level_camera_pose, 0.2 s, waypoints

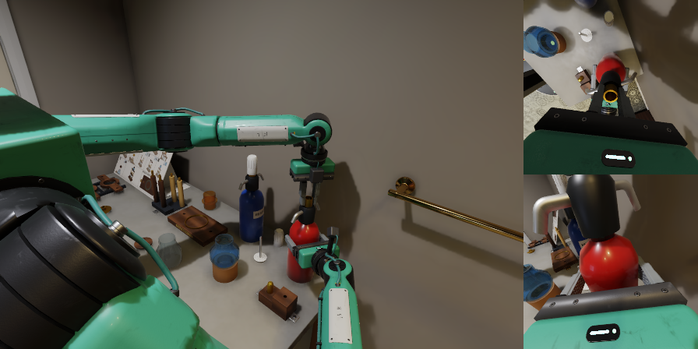R 143 556 702, -27 16 95, 96 0 28, 89. L 144 421 698, 0 100 0, 98 0 19, 25. Base. Camera 700, 1 44 90, 100 -3 0
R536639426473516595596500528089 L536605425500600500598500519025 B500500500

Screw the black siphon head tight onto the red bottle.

R536639426473516595596500528072 L536605424500600500574501433013 B500500501
